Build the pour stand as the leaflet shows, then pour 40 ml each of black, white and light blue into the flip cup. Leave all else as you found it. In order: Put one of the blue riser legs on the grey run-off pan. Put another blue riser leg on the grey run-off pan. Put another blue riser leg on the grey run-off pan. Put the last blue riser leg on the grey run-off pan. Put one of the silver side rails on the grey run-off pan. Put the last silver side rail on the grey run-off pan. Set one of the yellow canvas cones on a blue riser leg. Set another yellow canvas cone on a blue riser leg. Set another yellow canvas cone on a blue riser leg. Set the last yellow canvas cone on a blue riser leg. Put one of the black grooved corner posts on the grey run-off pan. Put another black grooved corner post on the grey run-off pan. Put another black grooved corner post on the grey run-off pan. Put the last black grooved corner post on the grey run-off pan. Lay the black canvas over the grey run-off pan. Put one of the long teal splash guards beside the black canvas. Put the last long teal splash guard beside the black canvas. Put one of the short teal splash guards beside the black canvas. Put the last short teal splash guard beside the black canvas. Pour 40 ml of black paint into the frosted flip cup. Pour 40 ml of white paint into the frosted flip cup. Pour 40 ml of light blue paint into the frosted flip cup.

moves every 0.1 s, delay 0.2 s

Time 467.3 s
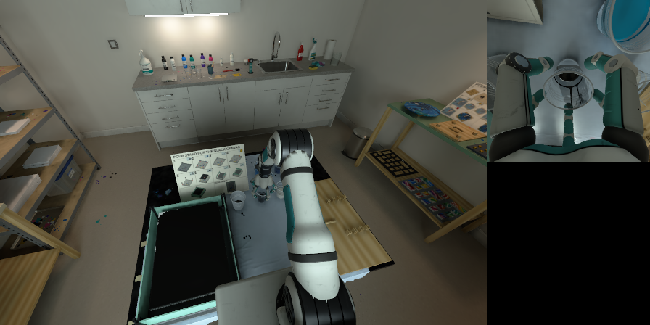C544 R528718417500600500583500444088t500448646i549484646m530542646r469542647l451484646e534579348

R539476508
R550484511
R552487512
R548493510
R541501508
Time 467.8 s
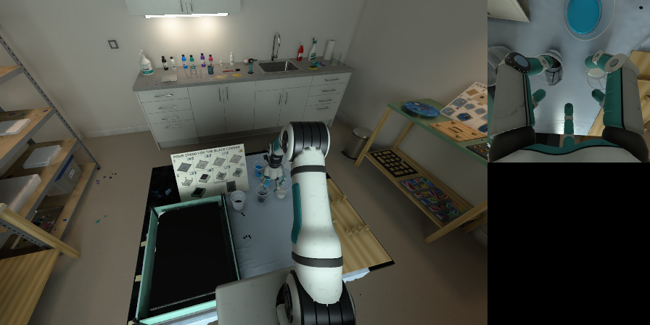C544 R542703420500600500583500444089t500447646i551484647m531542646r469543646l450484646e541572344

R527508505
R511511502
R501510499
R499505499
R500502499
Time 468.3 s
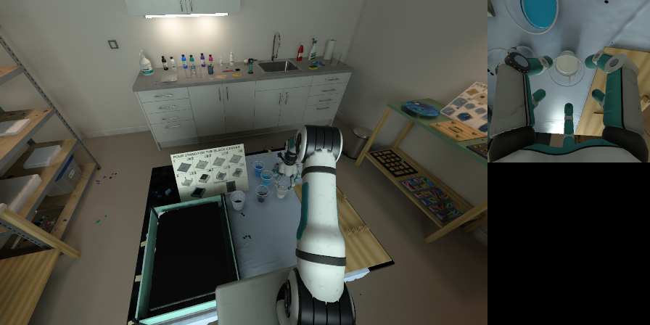C544 R559705424500600500583500444089t500447646i551484647m531542646r469543646l450483646e550576346

hold
hold
hold
hold
hold
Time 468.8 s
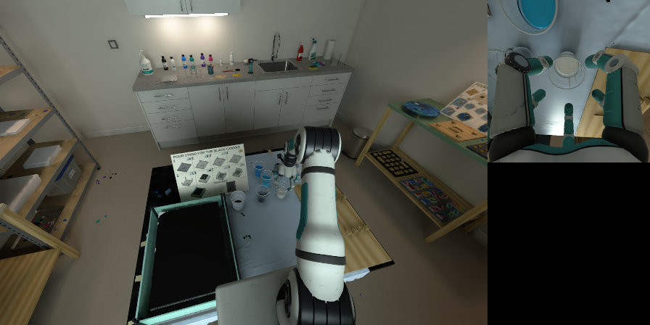C544 R559706424500600500583500444089t500447646i551484647m531542646r469543646l450483646e550577347

R499499499
hold
hold
hold
R498510499500498500500
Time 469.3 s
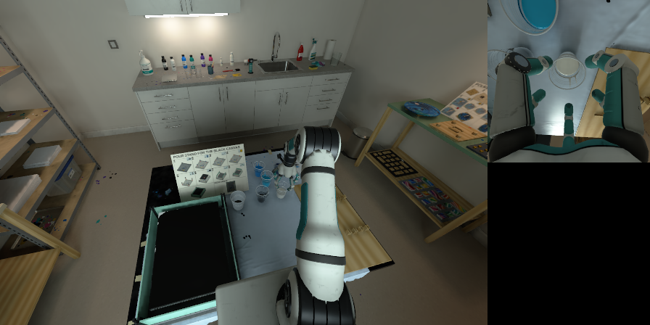C544 R559706424500600500583500444089t500447646i551484647m531542646r469543646l450483646e550577347

R497521499499497500500
R497529499499497500500
R498530499500497500500
R499524498
R499515499
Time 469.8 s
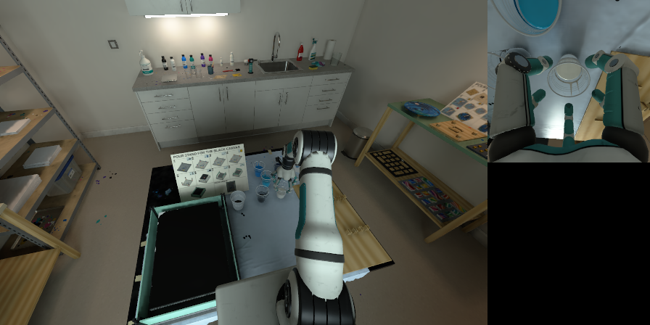C544 R558714424500600499585499447089t500447646i551484647m531542646r469543646l450483646e549583350

R500507499
hold
hold
Rt500502500i498500500m499499500r501499500l501501500
Rt500505500i495501500m497496500r503496500l505502500
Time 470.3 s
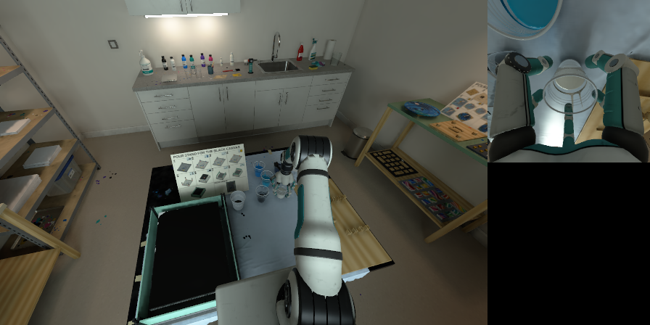C544 R558722424500600499586499449089t500447646i551484647m531542646r469543646l450483646e549588352

Rt500508500i492502500m495493500r505493500l508503500
Rt500510500i490503500m494492500r506491500l510503500
Rt500511500i489504500m493491500r507491500l511503500
Rt500502500i497501500m498498500r501498500l503501500
Rt500504499i493503498m496495498r504495498l507502498
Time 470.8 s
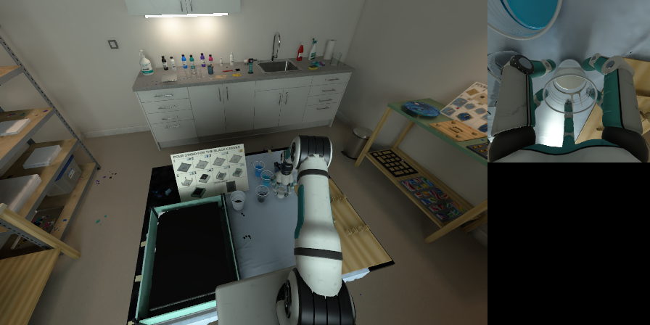C544 R558722424500600499586499448074t500455646i544486647m527537646r473537646l457486646e549588352

Rt500505498i492503497m495493497r504494497l507502497
Rm496494498r504494498l507502498
Rt500506499i492503498m495493499r505494499l507503499
hold
Rl507503498
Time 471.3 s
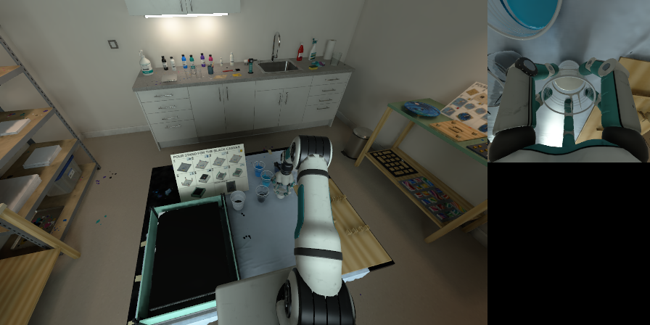C544 R558722424500600499586499448062t500461646i537488646m523532645r477532645l463488645e549588352

Rm495493498r504494498
R500496499l507502498
R500485499
R500471499
R500460499
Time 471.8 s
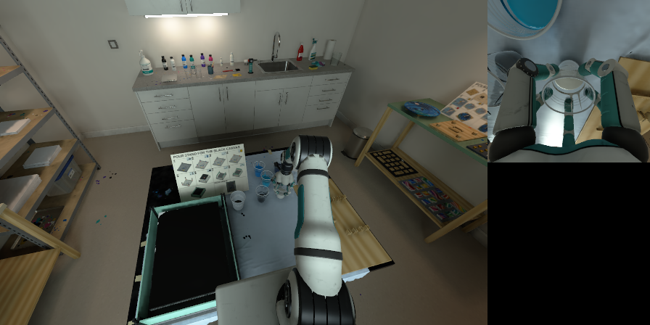C544 R558722424500600499586499448061t500462646i536488646m523532646r477531646l464488646e549588352

R499455499
R492456498501500502500
R482460496502500504500
R467473493504501507500
R454486490506501509500
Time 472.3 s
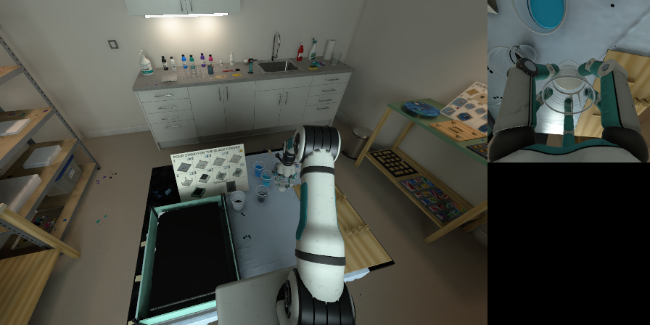C544 R556702424499600500586501448061t500462646i536488646m523532646r477531646l464488646e548575345

R448496489506501510500
R447499489507501511500
R447500489507501512500
R447500489507501511500
R447501489507501511500
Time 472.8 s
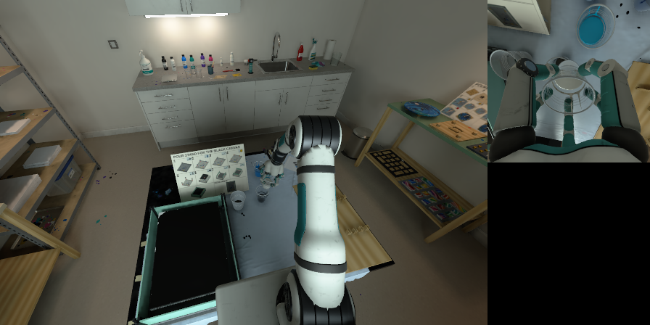C544 R533695420484598510583519448061t500462646i536488646m523532646r477531646l464488646e542564339

R447500490507501512500
R447500490507501512500
R448501490507501511500
R452501490507501511500
R458501491507500512500
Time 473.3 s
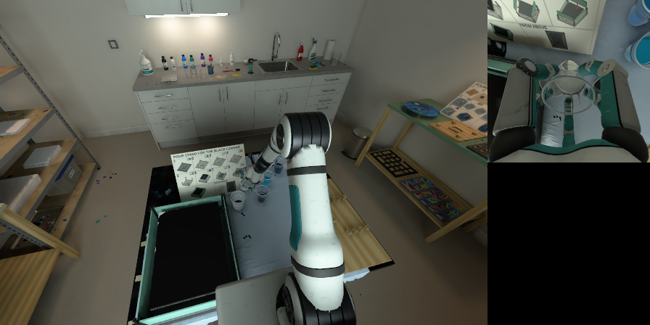C544 R507696415467592522577540450061t500462646i536488646m523532646r477531646l464488646e533560335

R469502492508500513500
R482503495509500513500i494502499m495493497r505494498
R492504496509500514500
R499504498509500514500
R502504499509500513500
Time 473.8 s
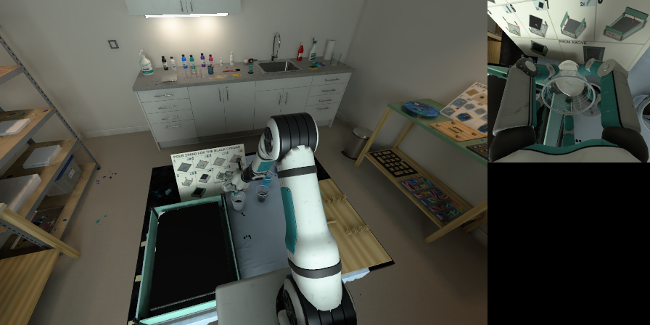C544 R484697411450580533566560456061t500462646i536488646m523532646r477531646l464488646e527562336

R503503499507500510500
R502501499505500507500
R502499499
R501499498501500502500
R501499499t500507498i491503497m495492498r505493498l508503498
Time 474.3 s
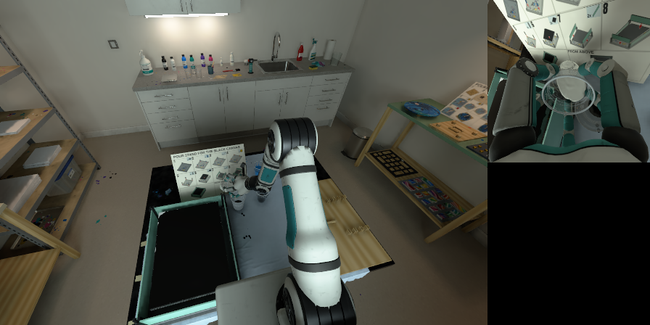C544 R483698411434561544551579466061t500461646i536488646m522531646r477531646l464488646e530567341

hold
hold
hold
hold
hold
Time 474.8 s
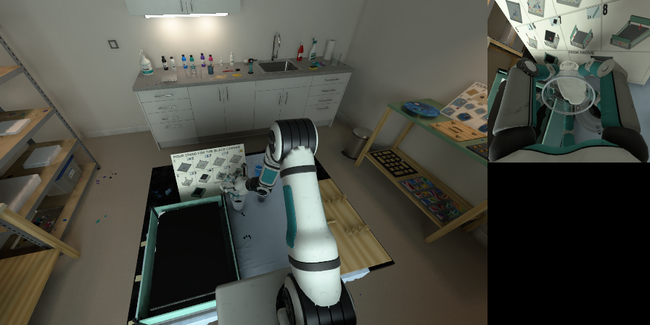C544 R483699411433560544550580467061t500462646i536488646m523532646r477531646l464488646e531568341

hold
hold
hold
hold
hold
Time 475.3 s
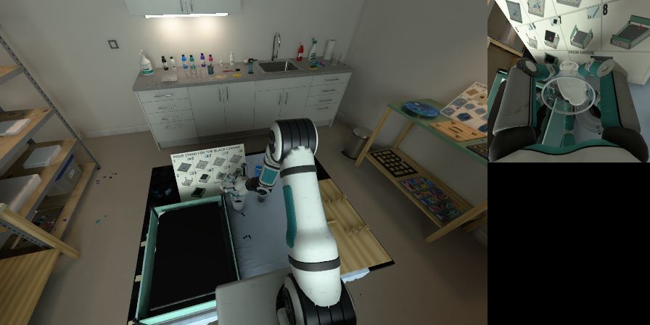C544 R483699411433560544550580466061t500462646i536488646m523532646r478531646l464488646e531568341

hold
hold
hold
hold
hold
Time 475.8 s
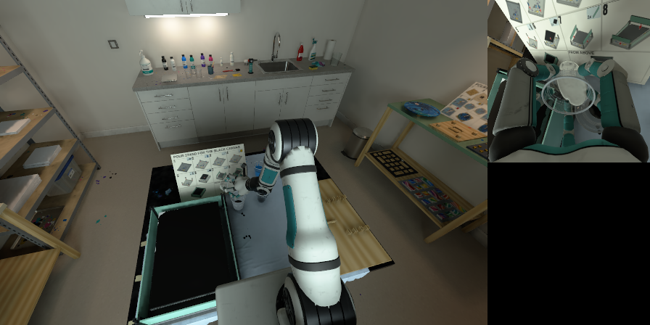C544 R483698411433560544550580467061t500462646i536488646m523532646r478531646l464488646e531568341

hold
hold
hold
R502500499502500502500
R503501499503500504500
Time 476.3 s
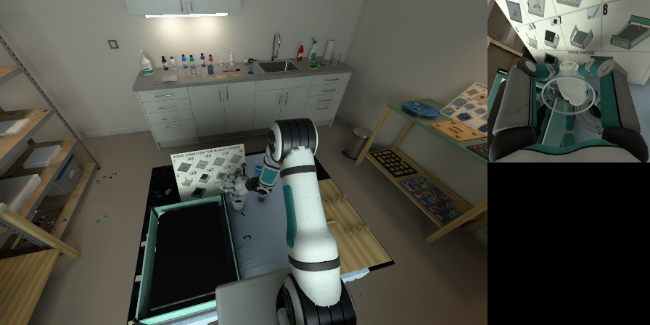C544 R483698411433560544550580466061t500462646i536488646m523532646r478531646l464488646e531568341

R504502499503500505500
R503501499504500505500
R503501498504501505500
R502501498503500505500
R502502498503500505500
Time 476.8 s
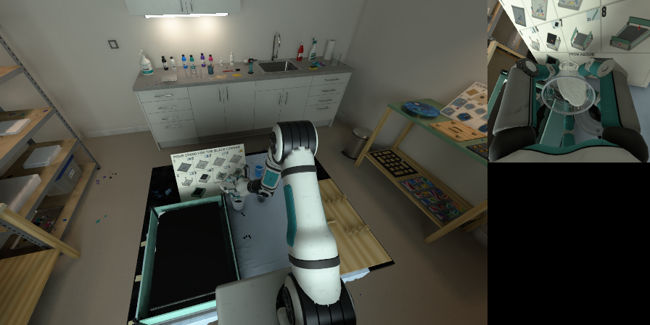C544 R484699411430554547545584470061t500462646i536488646m523532646r478531646l464488646e532571344

R502503498503500505500
R502502499503500505500
R502502499504500505500
R502501499504500505500
R502502498503500505500
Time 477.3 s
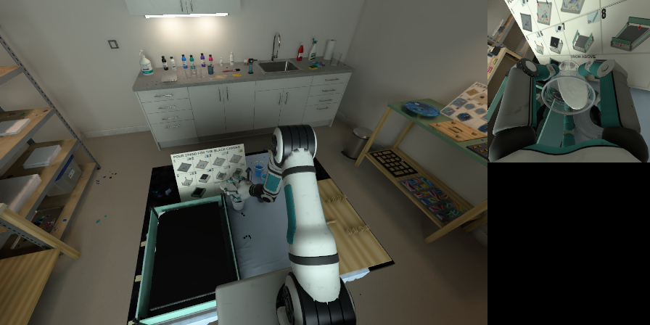C544 R484701410426545550537589475061t500462646i536488646m523532646r478531646l464488646e534576347

R502501498503500505500
R502500498503500505500
R502499498504500505500
R502498498504500505500
R502498498503500505500
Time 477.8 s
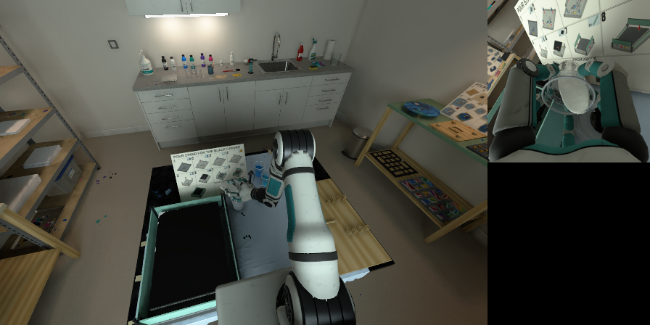C544 R485702410422535552529594480061t500462646i536488646m523532646r478531646l464488646e535581350

R502497499503500504500
R502498499502500503500
R501499499
hold
hold
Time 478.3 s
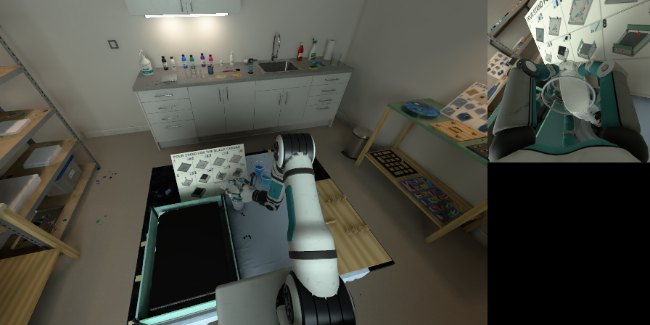C544 R485701410420526554522596485061t500462646i536488646m523532646r478531646l464488646e537585351

hold
hold
hold
hold
hold
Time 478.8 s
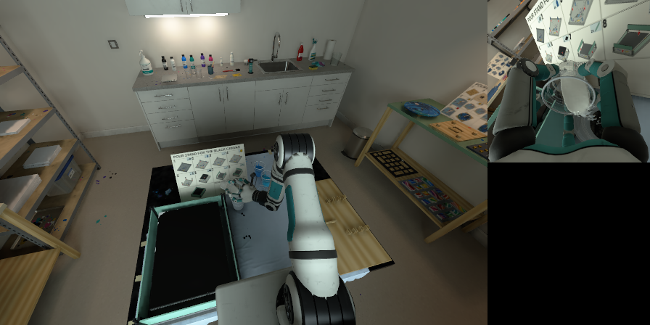C544 R485701410420526554521597485061t500462646i536488646m523532646r478531646l464488646e537586352

hold
hold
hold
R500499499499500499500
R500499500499500498500
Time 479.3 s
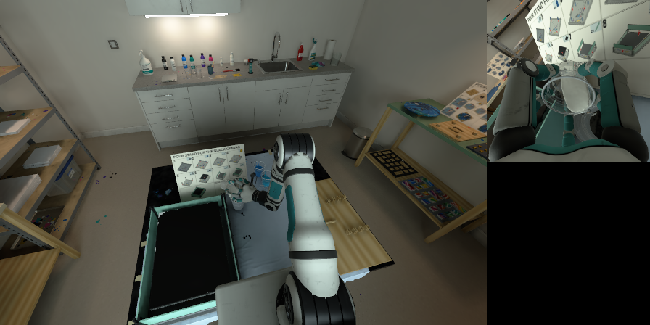C544 R485701410420526554521597485061t500462646i536488646m523532646r478531646l464488646e537586352

R500499500499500498500
hold
hold
hold
hold
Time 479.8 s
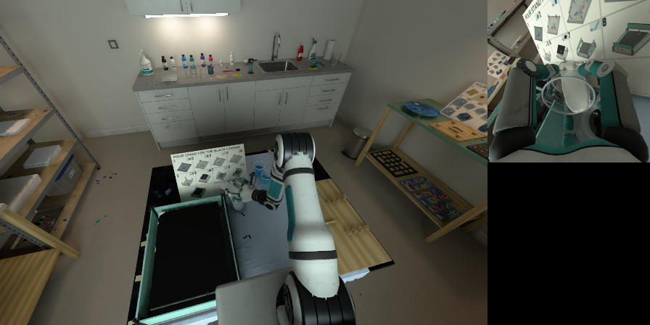C544 R485701410420529553524596484061t500462646i536488646m523532646r478531646l464488646e536584351

hold
hold
hold
hold
hold
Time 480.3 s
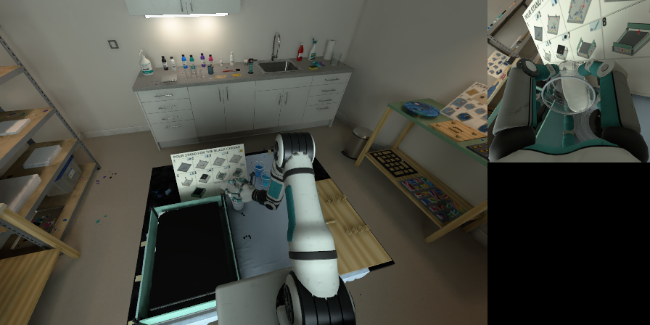C544 R485701410420529553524596484061t500462646i536488646m523532646r478531646l464488646e536584351

hold
hold
R499499500497500495500
R497498501493500489500
R497494501491500486500
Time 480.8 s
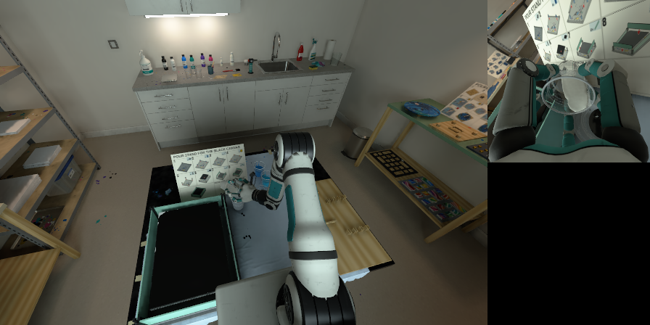C544 R485701410420529553524596484061t500462646i536488646m523532646r478531646l464488646e536584351

R498491501490500486500
R498491501492500488500
R499493501494500491500
R499496500495500494500
R500496500497500496500
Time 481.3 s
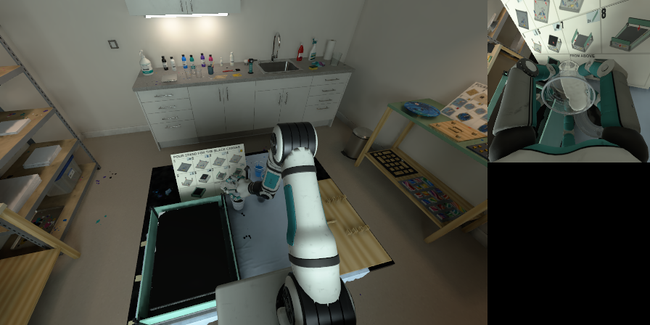C544 R484699411429553547544585471061t500462646i536488646m523532646r478531646l464488646e532571344

hold
R501498499500500499500
hold
hold
hold
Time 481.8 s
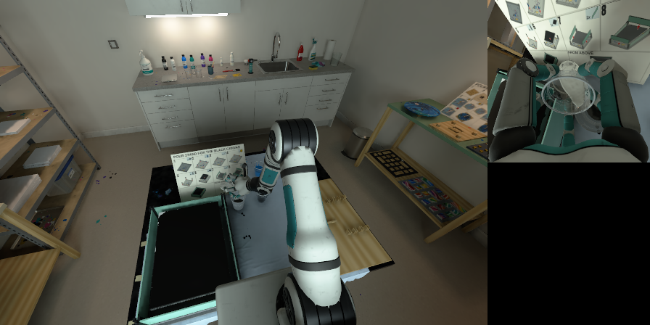C544 R483698411433560545549580467061t500462646i536488646m523532646r478531646l464488646e531568341

hold
hold
hold
hold
hold
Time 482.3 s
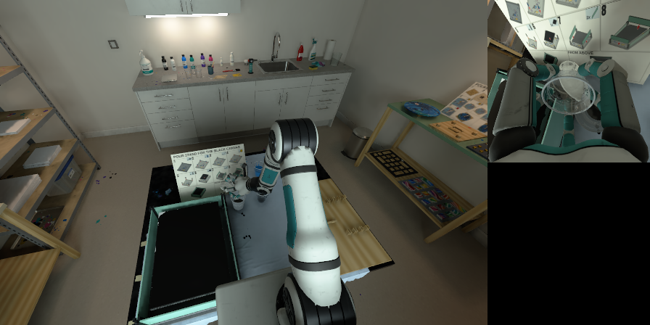C544 R483698411433560545550580467061t500462646i536488646m523532646r478531646l464488646e531568341

hold
hold
hold
hold
hold
